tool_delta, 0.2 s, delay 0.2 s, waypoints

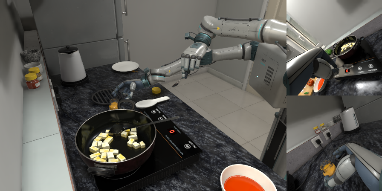R -131 522 893, -57 47 -68, -76 0 64, 72, tips 15 4 122, 24 91 122, 6 91 123, -8 31 78, -18 32 71. L 155 340 731, -16 96 -23, 60 28 75, 0, tips 16 -42 122, 17 -57 121, 7 -33 71, -7 -29 64, -17 -31 57. Camera 592, -1 50 86, 100 3 0

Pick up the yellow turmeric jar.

R496502512499501501499t500500500i500500500m500500499r500500500l500500501 L500500500500500500501t501490497i501506498m500500499r500500500l501500500
